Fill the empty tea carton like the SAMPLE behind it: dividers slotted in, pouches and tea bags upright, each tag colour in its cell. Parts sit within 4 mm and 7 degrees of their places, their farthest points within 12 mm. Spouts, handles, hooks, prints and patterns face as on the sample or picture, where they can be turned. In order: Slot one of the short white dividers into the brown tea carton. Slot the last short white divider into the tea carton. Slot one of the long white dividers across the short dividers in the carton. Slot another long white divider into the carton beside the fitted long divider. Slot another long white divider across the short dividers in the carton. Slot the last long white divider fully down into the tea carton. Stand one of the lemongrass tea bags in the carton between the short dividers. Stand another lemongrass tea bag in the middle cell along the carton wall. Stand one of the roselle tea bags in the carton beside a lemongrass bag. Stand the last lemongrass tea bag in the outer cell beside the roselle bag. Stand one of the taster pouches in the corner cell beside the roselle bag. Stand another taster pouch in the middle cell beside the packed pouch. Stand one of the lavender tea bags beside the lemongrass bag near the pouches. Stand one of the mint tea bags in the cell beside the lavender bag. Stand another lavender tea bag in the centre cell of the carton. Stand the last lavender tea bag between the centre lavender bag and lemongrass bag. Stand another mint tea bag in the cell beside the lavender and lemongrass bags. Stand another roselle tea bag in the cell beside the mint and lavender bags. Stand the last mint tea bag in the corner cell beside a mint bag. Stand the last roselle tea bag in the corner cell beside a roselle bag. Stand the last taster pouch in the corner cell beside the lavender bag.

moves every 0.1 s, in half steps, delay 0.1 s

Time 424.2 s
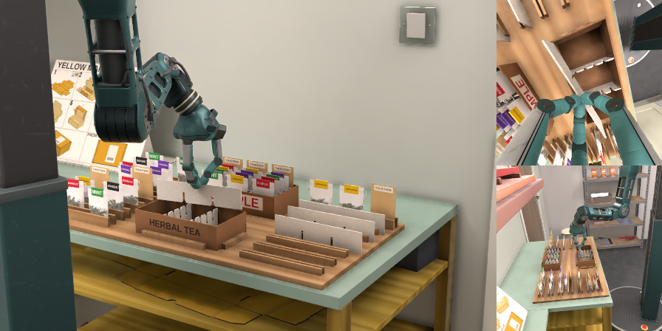C516 R474631666502600498400502490000t500494652i510506652m494503652e446582601

R500510500
R500508500500508500500
R500504500500516500500
R500502500500518500500
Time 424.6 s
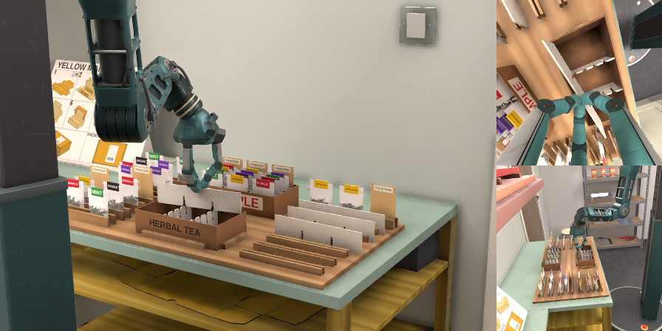C516 R474633666502600498400502496000t500494652i510506652m494503652e446582602

R500504500500516500500
R502508501500510500500
R502512501
R500516500
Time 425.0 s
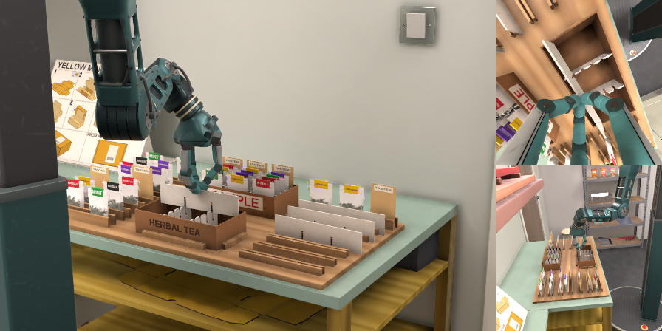C516 R474635666501600497400502504000t500494652i510506652m494503652e446581603

R498518499
R498522499
R500524500
R500526500
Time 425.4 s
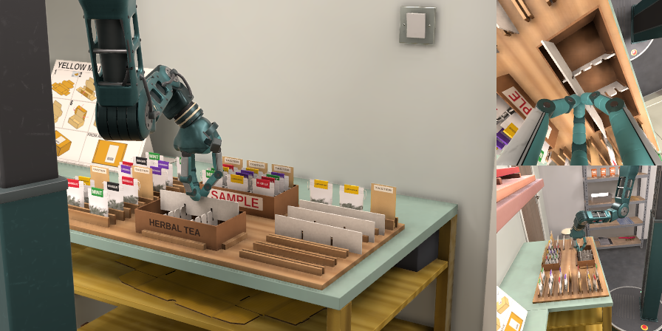C516 R474639666501600497400501504000t500494652i510506652m494503652e446582603

R500526500
R500524500
R500516500
R500508500
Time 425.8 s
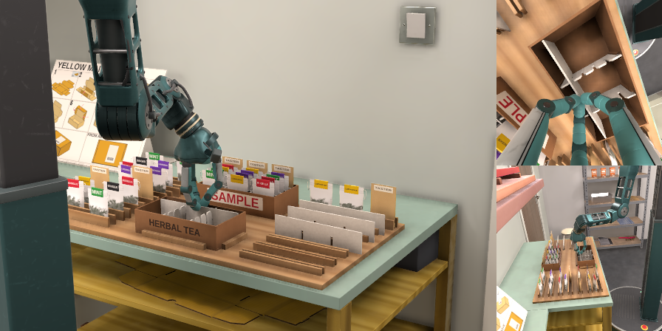C516 R474644666501600497400501504000t500494652i510506652m494503652e446581603

R500504500
hold
R500502500
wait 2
Rt500507496i490494494m509495494
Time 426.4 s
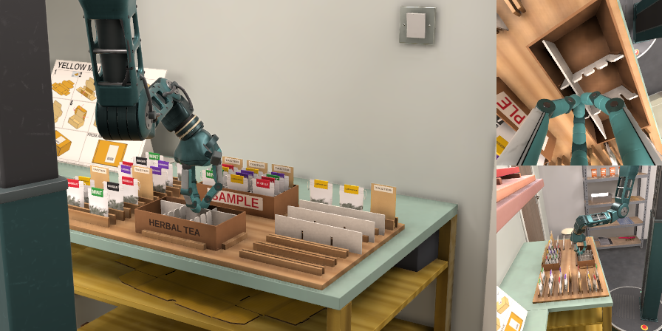C516 R474644666501600497400501504000t500494652i510506652m494503652e446582603

Rt500499500i499500500m501500500
Ri501500500m499500500
Rt500499500i501501500m499501500
Rt500499499i501501499m498501499
Rt500498499i502501499
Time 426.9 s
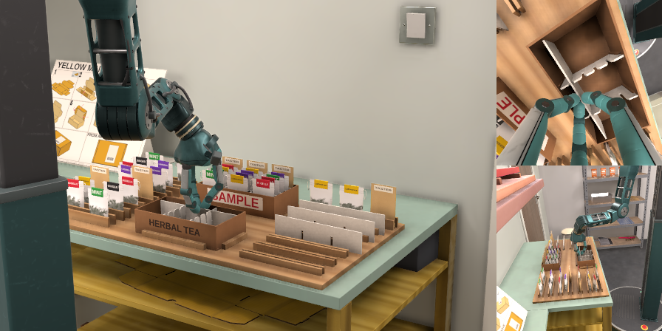C516 R474644666501600497400501504004t500492652i512507653m493504652e446582603

Rt500497500i503502500m497502500
hold
R500498500i501500500m496502501
R500496500i498499500
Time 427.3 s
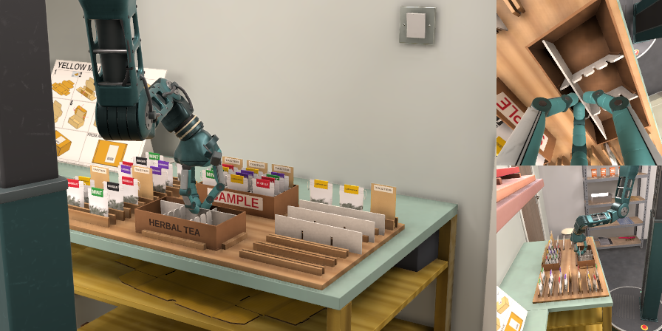C516 R474644666501600497400501504009t500489652i514508652m491505651e446582603

R500486500m497502501
R503472499i498499500
R521466500t500494500i502501500m496502500
R550470500i503502500m496502500
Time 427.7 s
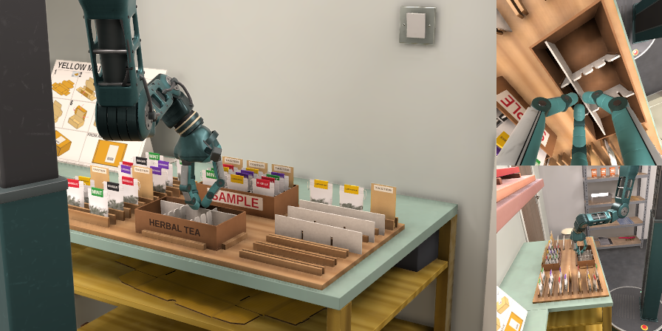C516 R474640666501600497400502504010t500488652i513507652m488507652e446582603

R579476502t500495500
R598478504502500501500
R608480503t500499500
R611482502
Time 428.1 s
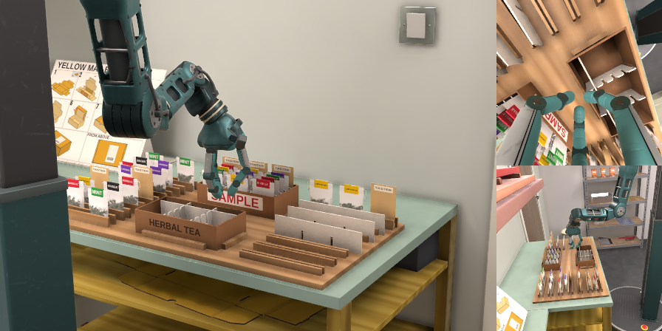C516 R492634667500600498400500504019t500482652i516509652m485509652e452580607

R609482501
R608480503501500498500
R608480503503498499500
R608480503
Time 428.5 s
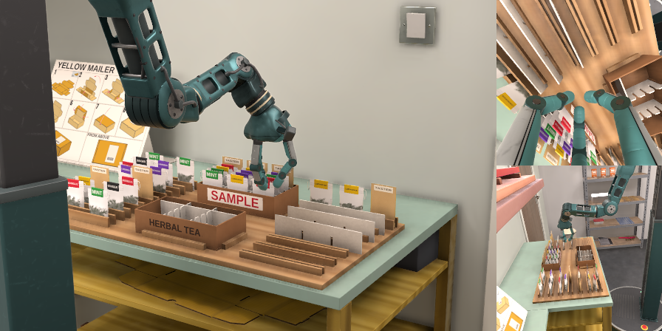C516 R516630667500600499400500504019t500482652i516509652m484509652e464576614

R608480503
R608480503
R599482502503500499500
R580486501
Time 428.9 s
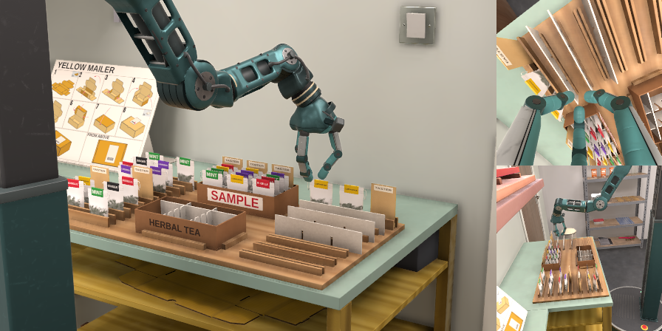C516 R540626668500600499400500503019t500482652i516509652m484509652e478567621

R553490499
R527494501
hold
R500500500
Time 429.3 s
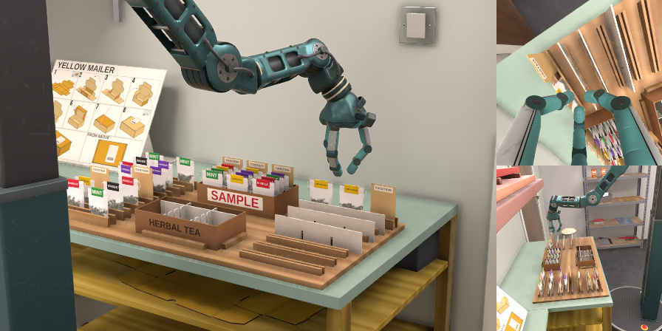C516 R550625668500600500400500503019t500482652i516509652m484509652e484563623

hold
hold
R500504500
R500518500e502516501
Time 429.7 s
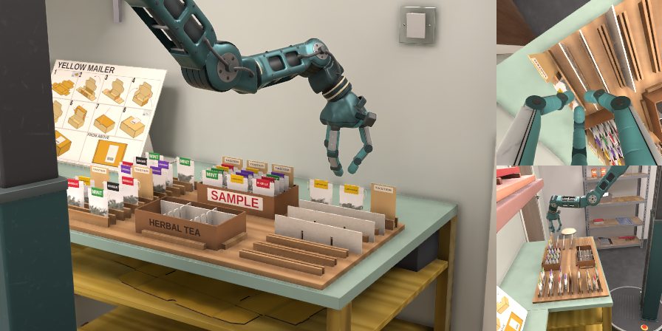C516 R550625668500600500400500503019t500482652i516509652m484509652e484563623

R500534500e502532501
R500542500e502540501
R500538500e502540501
R500526500e500534500
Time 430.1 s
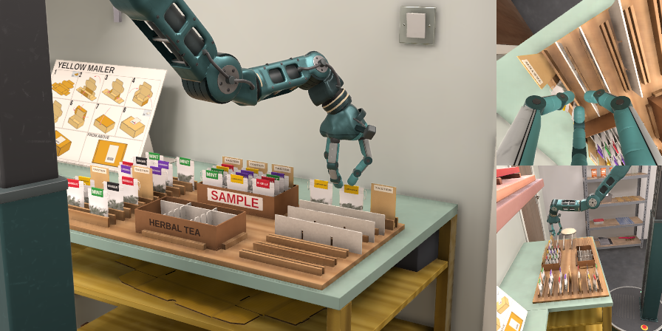C516 R550633668500600500400500503019t500482652i516509652m484509652e484571623

Re500518500
hold
hold
hold
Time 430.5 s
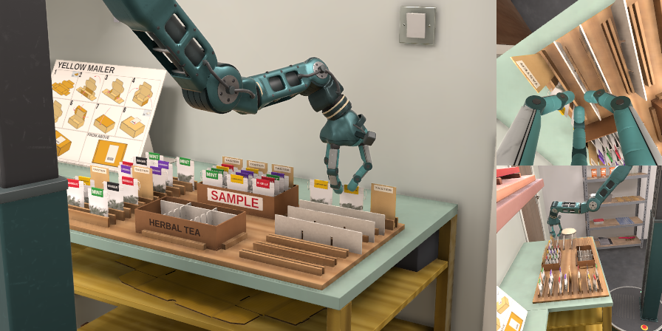C516 R550634668500600500400500503019t500482652i516509652m484509652e484573623

hold
R498514499499502502500
R498530499499504502500
R499540497500504500500
R498544499t500502500i498499500m501499500
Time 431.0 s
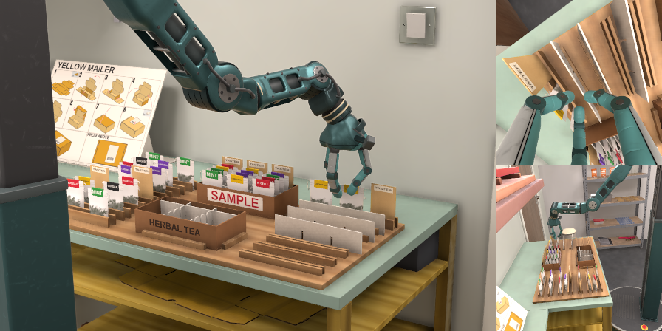C516 R549639668499600500400499505019t500482652i516509652m484509652e484572624

R498538499t500504500i496498500m503498500
R500526500t500504500
R500514500t500504500i496498500m503498500
Rt500504500i496498500m503498500
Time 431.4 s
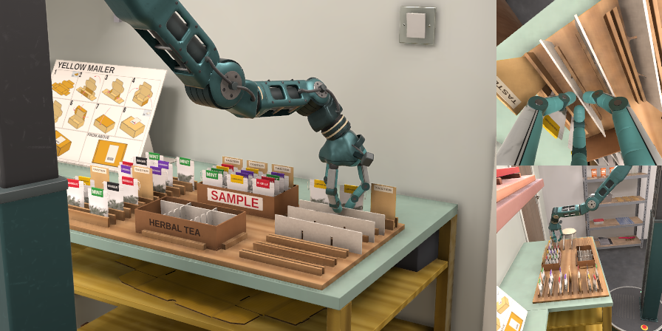C516 R549646668499600500400500505012t500486652i513507652m487508652e485571625

Rt500504500i496498500m503498500
Rt500504500i495497500m504498500
Rt500499500i500500499m504498500
Rt500499500i500500499m504498500
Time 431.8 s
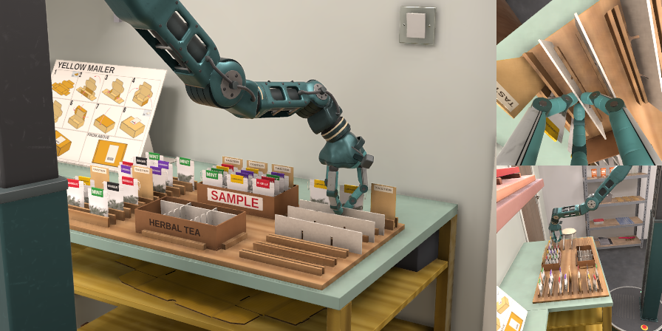C516 R549646668500600500400500505006t500489653i510506654m490506652e485571625

R500498500m505497500
R500482500t500501500m501499500
R498464499t500506497i491495495m507496495
R492446498t500512494i484491491m514492490
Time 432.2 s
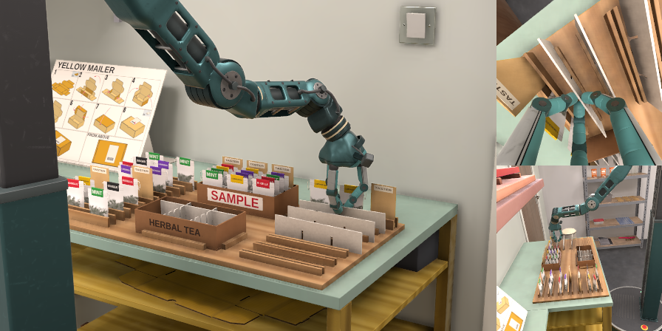C516 R549643668500600500400500505005t500489653i511507653m492504653e484573624

R482436499t500514492i480488487m518490487
R453446499497498501500
R422466496497496501500
R401486493497494501500
